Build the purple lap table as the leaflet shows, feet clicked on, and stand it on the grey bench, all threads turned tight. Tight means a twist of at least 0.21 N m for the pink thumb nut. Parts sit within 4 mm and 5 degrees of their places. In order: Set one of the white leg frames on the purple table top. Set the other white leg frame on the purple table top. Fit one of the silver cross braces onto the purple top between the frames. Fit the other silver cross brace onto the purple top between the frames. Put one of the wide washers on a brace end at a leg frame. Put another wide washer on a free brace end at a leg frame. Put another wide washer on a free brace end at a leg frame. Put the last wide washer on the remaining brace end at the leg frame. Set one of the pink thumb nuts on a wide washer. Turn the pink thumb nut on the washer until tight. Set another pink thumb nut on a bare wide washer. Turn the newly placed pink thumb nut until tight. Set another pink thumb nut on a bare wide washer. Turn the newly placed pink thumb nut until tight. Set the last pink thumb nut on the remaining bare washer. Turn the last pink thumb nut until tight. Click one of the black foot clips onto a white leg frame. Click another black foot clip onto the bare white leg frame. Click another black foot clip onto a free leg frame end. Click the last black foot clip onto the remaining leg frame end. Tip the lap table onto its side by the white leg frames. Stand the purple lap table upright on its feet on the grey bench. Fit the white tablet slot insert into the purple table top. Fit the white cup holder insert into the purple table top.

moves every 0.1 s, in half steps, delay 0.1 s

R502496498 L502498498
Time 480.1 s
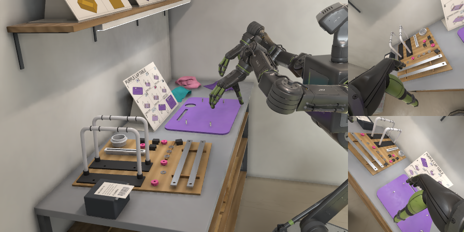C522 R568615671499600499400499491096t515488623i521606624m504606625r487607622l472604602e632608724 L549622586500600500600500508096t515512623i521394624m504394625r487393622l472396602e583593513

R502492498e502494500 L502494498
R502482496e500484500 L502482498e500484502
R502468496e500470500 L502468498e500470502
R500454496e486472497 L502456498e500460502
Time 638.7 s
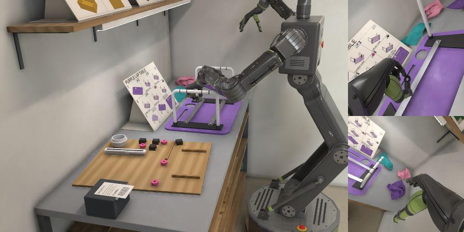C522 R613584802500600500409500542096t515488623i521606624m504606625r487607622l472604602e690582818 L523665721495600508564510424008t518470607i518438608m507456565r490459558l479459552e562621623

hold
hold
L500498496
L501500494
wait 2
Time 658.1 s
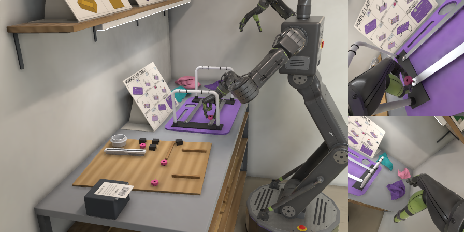C522 R613584802500600500409500542096t515488623i521606624m504606625r487607622l472604602e690582818 L541672678496599487595500469014t515474624i515434625m506455563r490458556l478458551e569614599

L500508496
L500508496e498498502
L502508498e496498502
L500506500
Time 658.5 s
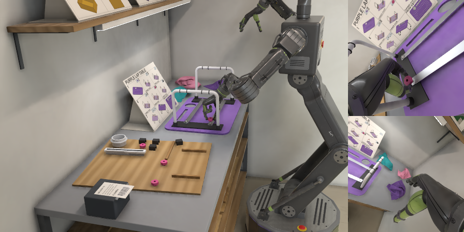C522 R613584802500600500409500542096t515488623i521606624m504606625r487607622l472604602e690583818 L541674678496599487595500469014t515474624i515434625m506455563r490458556l478458551e569614599

hold
L502500498
L504500498
L504502498
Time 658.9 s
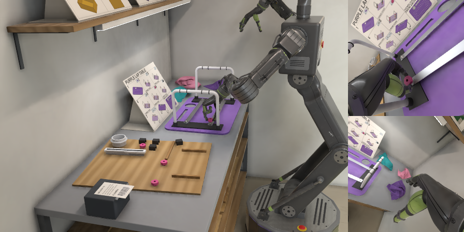C522 R613584802500600500409500542096t515488623i521606624m504606625r487607622l472604602e690583818 L541675678496599487595500469014t515474624i515434625m506455563r490458556l478458551e569614599

L502500496
L500500496
L498500496
L498500498
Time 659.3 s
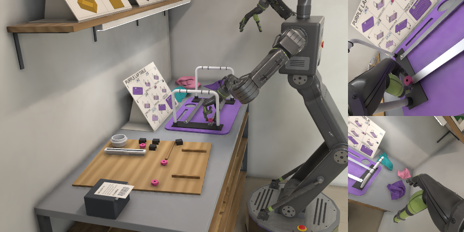C522 R613584802500600500409500542096t515488623i521606624m504606625r487607622l472604602e690583818 L541675678496599487595500469014t515474624i515434625m506455563r490458556l478458551e569614599

L500500500
L502500500
L502502498
hold
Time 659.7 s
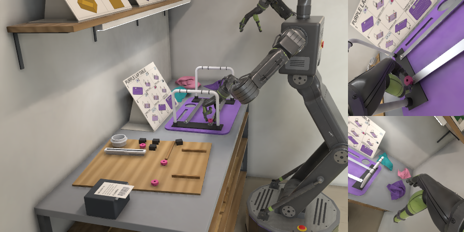C522 R613584802500600500409500542096t515488623i521606624m504606625r487607622l472604602e690583818 L540676678496599487595500469014t515474624i515435626m506455563r490458556l478458551e569615599

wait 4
L502500498
hold
hold
Lt501489497i502511497m500500501
Lt500500499i500500499m500500502r500500502l500500501
Lt500505500i500495500m500500503r500501502l500501502
Lr500501503
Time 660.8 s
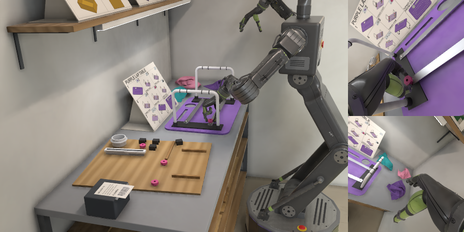C522 R613584802500600500409500542096t515488623i521606624m504606625r487607622l472604602e690583818 L541676678496599487595500469016t515475624i515432625m506455564r490458557l478459552e569615599

Lm500500502l501501502
Lm500500502r500500502l501500502
hold
Lt500497500i500503500m500500502r500500502
L500498498t501491499i501510499l500500501
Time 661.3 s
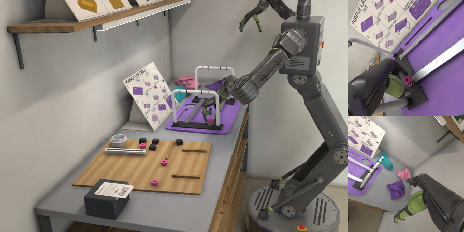C522 R613584802500600500409500542096t515488623i521606624m504606625r487607622l472604602e690583818 L541676678496599487595500469020t515478624i515430626m506455567r490459560l478459554e569615599

Lt501485497i501515497
Lt498485497i502516496
Lm500500501
Lt497486497i503514496
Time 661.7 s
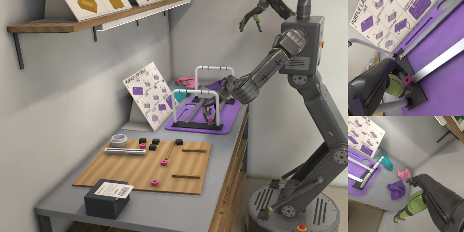C522 R613584802500600500409500542096t515488623i521606624m504606625r487607622l472604602e690583818 L541676678496599487595500469013t514473624i515435625m506455568r490459561l478459555e569615599

Lt497486497i504514496r500500501
Lt496485497i505515496l501500501
Lt496484497i505516496
Lt497483497i504516496
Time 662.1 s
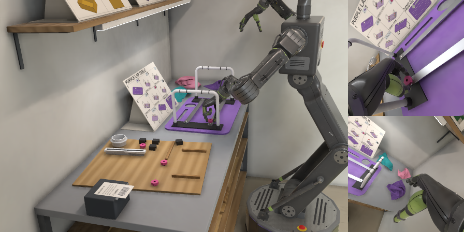C522 R613584802500600500409500542096t515488623i521606624m504606625r487607622l472604602e690583818 L541676678496599487595500469012t508472624i522436626m506455569r490459562l478460556e569615599

Lt499482498i502516496
Li499516496
Lt496495500i503503500
Lt495498500i503500500
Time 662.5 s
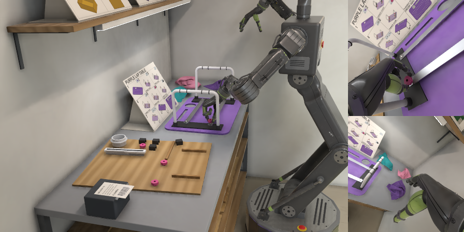C522 R613584802500600500409500542096t515488623i521606624m504606625r487607622l472604602e690583818 L541676678496599487595500469007t501469625i529440626m506455569r490459562l479460556e570615599

Lt494500499i504498499
Lt497501499i501497499
Lt504506500i496494500m500500501
Lt512509500i489492500
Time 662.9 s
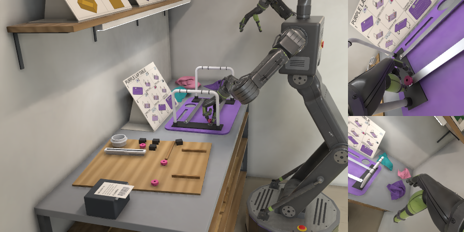C522 R613584802500600500409500542096t515488623i521606624m504606625r487607622l472604602e690583818 L540676678496599487595500469009t498470624i531437625m506455569r490459562l479460556e570615599

Lt516508500i485493500
Lt513503499i488498500
Lt508495499i494505500
Lt503488498i499513498
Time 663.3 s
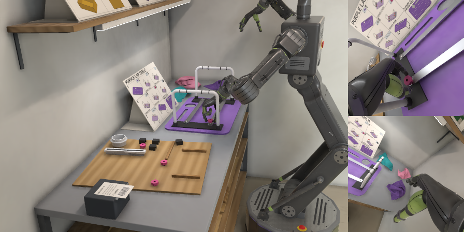C522 R613584802500600500409500542096t515488623i521606624m504606625r487607622l472604602e690583818 L541676678496599487595500469017t514476624i516432626m506455570r490459562l479460556e570615599

Lt502485497i501515497
Lt498486497i502515496
Li503514496
Lt497486497i504514496
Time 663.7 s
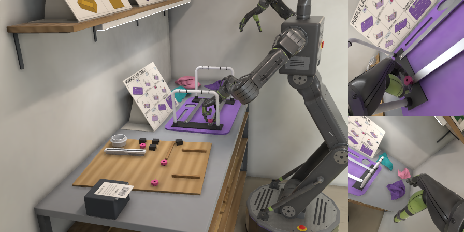C522 R613584802500600500409500542096t515488623i521606624m504606625r487607622l472604602e690583818 L540676678496599487595500469013t513473624i516435626m506455570r490459562l479460556e569615599

Lt497485497i504515496
Lt496484497i504515496
Lt497483497i503516496
Lt498482497i502516495
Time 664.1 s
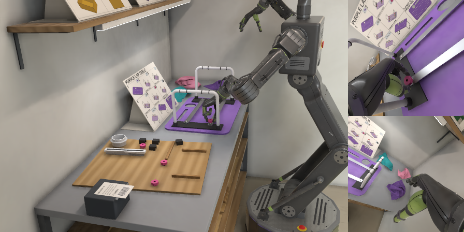C522 R613584802500600500409500542096t515488623i521606624m504606625r487607622l472604602e690583818 L540676678496599487595500469011t507472625i523436626m506455570r490459562l479460556e569615599

Lt500482498i501517496
Lt502482498
Lt496497500i504502500
Lt495500499i504499499
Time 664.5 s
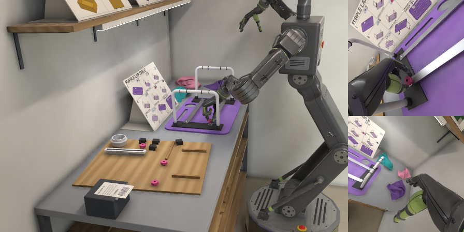C522 R613584802500600500409500542096t515488623i521606624m504606625r487607622l472604602e690583818 L541676678496599487595500469005t500468625i530441626m506455570r490459562l479460556e569615599

Lt496501499i503497499
Lt501504500i499495500
Lt508508500i491492500
Lt515508500i486492500
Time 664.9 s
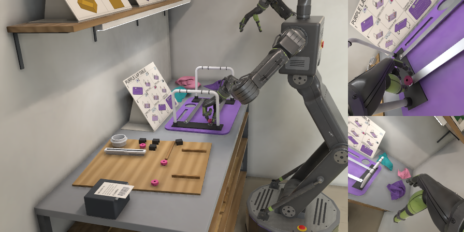C522 R613584802500600500409500542096t515488623i521606624m504606625r487607622l472604602e690583818 L540676678496599487595500469012t500472625i529435625m506455570r490459562l479460556e570615599

Lt515506500i486495500
Lt510499499i492502500
Lt505491498i497510498
Lt502485497i500515497
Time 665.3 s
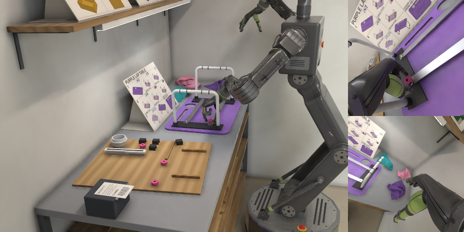C522 R613584802500600500409500542096t515488623i521606624m504606625r487607622l472604602e690583818 L540676678496599487595500469016t515475624i516433625m506455570r490459562l479460556e570615599

Lt498485497i501515497
Li502514497
Lt497486497i504514496
Lt497485497i504515496
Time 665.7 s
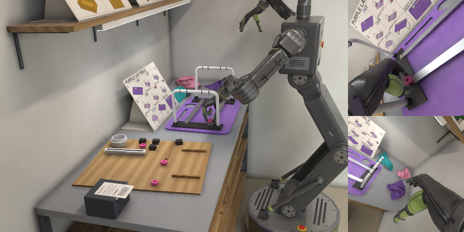C522 R613584802500600500409500542096t515488623i521606624m504606625r487607622l472604602e690583818 L541676678496599487595500469014t512474624i516435626m506455570r490459562l479460556e569615599

Lt497484497i505515496
Lt498483497i504515496
Lt499482497i503515496
Lt500482498i501516496
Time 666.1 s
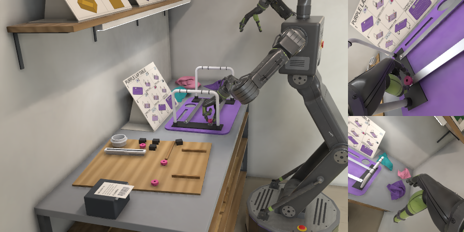C522 R613584802500600500409500542096t515488623i521606624m504606625r487607622l472604602e690583818 L540676678496599487595500469009t505471624i525438626m506455570r490459562l479460556e570615599

hold
Lt496497500i503503500
Lt495500500i504499500
Lt495501500i505498500
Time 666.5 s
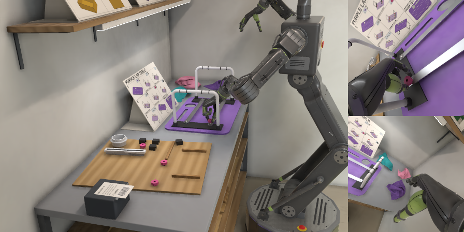C522 R613584802500600500409500542096t515488623i521606624m504606625r487607622l472604602e690583818 L541676678496599487595500469006t499469625i530440626m506455570r490459562l479460556e570615599

Lt499503499i501496499
Lt506507500i494493500
Lt513509500i487492500
Lt515508499i485493500
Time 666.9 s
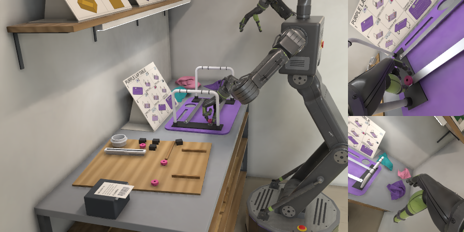C522 R613584802500600500409500542096t515488623i521606624m504606625r487607622l472604602e690583818 L540676678496599487595500469015t503474625i526433626m506455570r490459562l479460556e570615599

Lt511502499i489499500
Lt506494499i495507499
Lt503486498i500514498
Lt502485497i501515497
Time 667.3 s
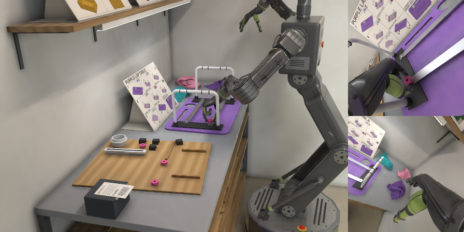C522 R613584802500600500409500542096t515488623i521606624m504606625r487607622l472604602e690583818 L540676678496599487595500469014t514474624i515434625m506455570r490459562l479460556e569615599

Lt498486497i502514496
Li503514496
Lt497486497i504514496
Lt497485497i504514496
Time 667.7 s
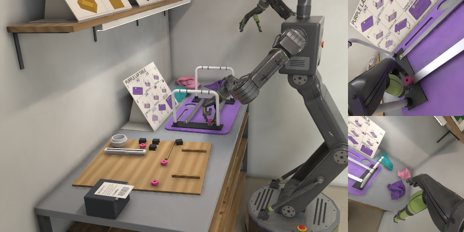C522 R613584802500600500409500542096t515488623i521606624m504606625r487607622l472604602e690583818 L540676678496599487595500469013t511473624i517435626m506455570r490459562l479460556e569615599

Lt497484497i504515496
Lt498483497i504515496
Lt499482498i503516496
hold
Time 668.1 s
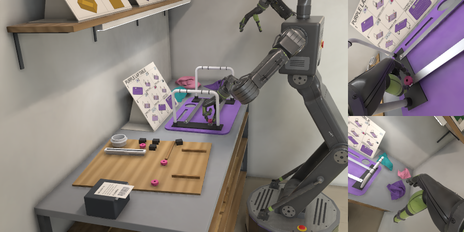C522 R613584802500600500409500542096t515488623i521606624m504606625r487607622l472604602e690583818 L540676678496599487595500469008t504470625i526439626m506455570r490459562l479460556e569615599

Lt503483498i499515496
Lt496499500i504501500
Lt495502500i505498500
Lt496503500i502496500
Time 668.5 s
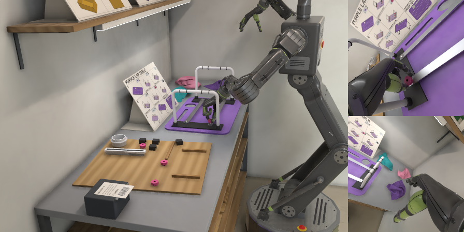C522 R613584802500600500409500542096t515488623i521606624m504606625r487607622l472604602e690583818 L541676678496599487595500469005t499468625i531441626m506455570r490459562l479460556e570615599

Lt502506500i497493500
Lt510508500i490492500
Lt516508499i486492500
Lt514505499i487496500
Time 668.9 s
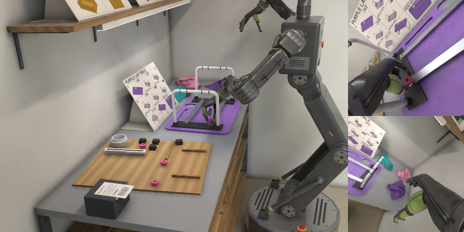C522 R613584802500600500409500542096t515488623i521606624m504606625r487607622l472604602e690583818 L541676678496599487595500469017t507475625i523432626m506455570r490459562l479460556e570615599

Lt508497499i492503499
Lt504489498i498511498
Lt502484497i501516497
Lt498487497i502514497
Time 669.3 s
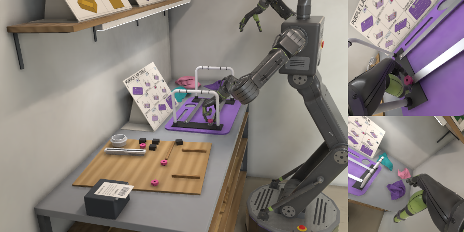C522 R613584802500600500409500542096t515488623i521606624m504606625r487607622l472604602e690583818 L540676678496599487595500469013t515473624i516435625m506455570r490459562l479460556e570615599

Lt498487497
Lt497487497i503514496
Lt497486497i504514496
Lt497484497i505514496
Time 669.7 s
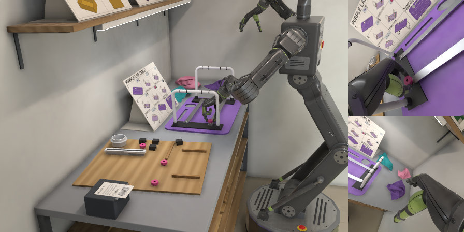C522 R613584802500600500409500542096t515488623i521606624m504606625r487607622l472604602e690583818 L540676678496599487595500469012t511473624i518436626m506455570r490459562l479460556e569615599

Lt497483497i505515496
Lt498483497i503515496
Lt499483498i501516496
Lt501483498
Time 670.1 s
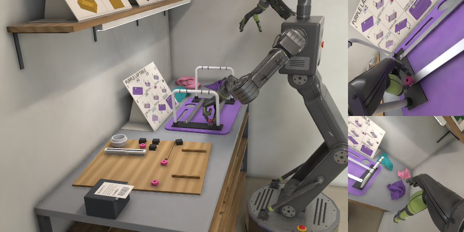C522 R613584802500600500409500542096t515488623i521606624m504606625r487607622l472604602e690583818 L540676678496599487595500469007t504469625i526439626m506455570r490459562l479460556e570615599

Lt496497500i504502500
Lt495500500i505499500
Lt495501500i504498500
Lt500504500i500495500
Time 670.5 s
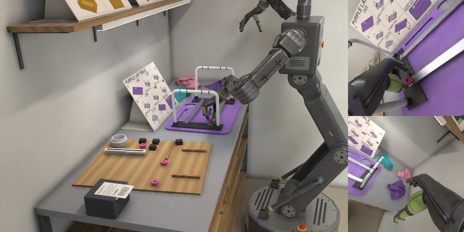C522 R613584802500600500409500542096t515488623i521606624m504606625r487607622l472604602e690583818 L541676678496599487595500469006t497469625i532440626m506455570r490459562l479460556e570615599

Lt507507500i493492500
Lt514508500i487492500
Lt515507499i485494500
Lt511501499i490500500
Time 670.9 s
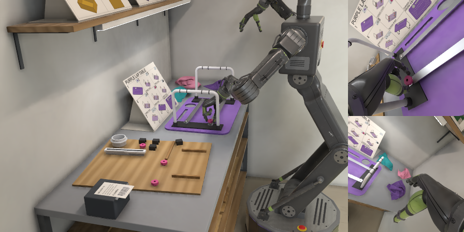C522 R613584802500600500409500542096t515488623i521606624m504606625r487607622l472604602e690583818 L541676678496599487595500469018t510476625i520431626m506455570r490459562l479460556e570615599

Lt506492498i496508498
Lt502486497i500515497
Lt498486497i502515496
Lt498487497
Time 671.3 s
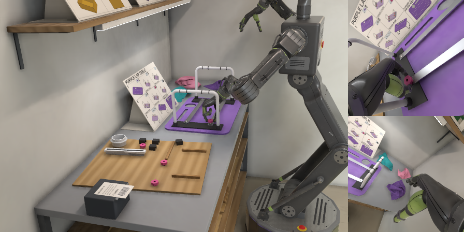C522 R613584802500600500409500542096t515488623i521606624m504606625r487607622l472604602e690583818 L540676678496599487595500469013t514473624i515435625m506455570r490459562l479460556e569615599

Lt498487497i503514496
Lt497486497i504514496
Lt497485497i505514496
Lt497484497i505515496
